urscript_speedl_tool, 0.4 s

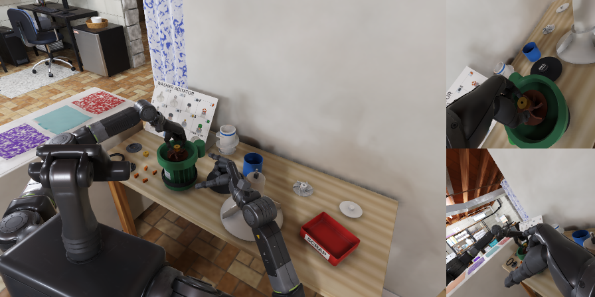R -45 582 654, -91 20 35, 29 -28 91, 72, tips 15 -12 123, 15 106 124, 6 44 74, -10 40 67, -21 39 60. L -188 727 966, -1 100 0, -88 -1 -47, 18, tips 14 -23 124, 15 -70 125, 7 -43 72, -10 -40 62, -21 -39 57. Base. Camera 928, 1 61 80, 100 -2 0

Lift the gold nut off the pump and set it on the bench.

speedl(in_tool([-0.001, 0.000, -0.001, 0.00, 0.00, 0.00]), a=5) # right
rq_move(65) # right
set_thumb([0.000, 0.000, 0.000]) # right
set_index([0.000, 0.000, 0.000]) # right
set_middle([0.000, 0.000, 0.000]) # right
set_ring([0.000, 0.000, 0.000]) # right
set_little([0.000, 0.000, 0.000]) # right
speedl(in_tool([-0.002, -0.003, 0.000, 0.01, 0.00, 1.34]), a=5) # left
rq_move(229) # left
set_thumb([0.000, -0.007, 0.000]) # left
set_index([0.000, 0.005, 0.000]) # left
set_middle([0.000, 0.000, 0.000]) # left
set_ring([0.000, 0.000, 0.000]) # left
set_little([0.000, 0.000, 0.000]) # left
set_base([0.000, 0.000, 0.000])
